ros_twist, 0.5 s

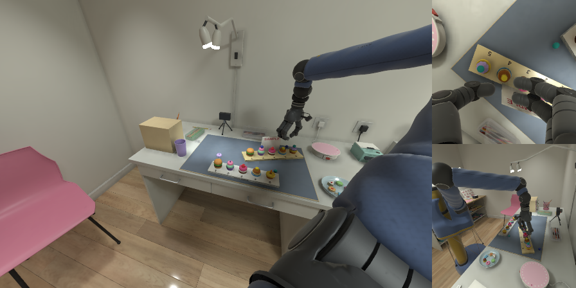R 455 -835 132, 0 2 -100, 19 98 2, 29, tips 0 -27 158, 15 25 160, -15 25 160. Base. Head -37 31. Camera 124 -63 535, 68 -52 -52, -60 -80 0

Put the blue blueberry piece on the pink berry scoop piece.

twist: {linear: {x: 0.055, y: -0.188, z: -0.083}, angular: {x: 0.00, y: 0.00, z: -0.63}}
gripper: {position: 0.029}
thumb: {thumb_x: 0.000, thumb_y: 0.000, thumb_z: 0.000}
index: {index_x: 0.000, index_y: 0.000, index_z: 0.000}
middle: {middle_x: 0.000, middle_y: -0.002, middle_z: 0.000}
cmd_vel: {linear: {x: 0.000, y: 0.000}, angular: {z: 0.000}}
head: {pan: 0.00, tilt: 0.00}
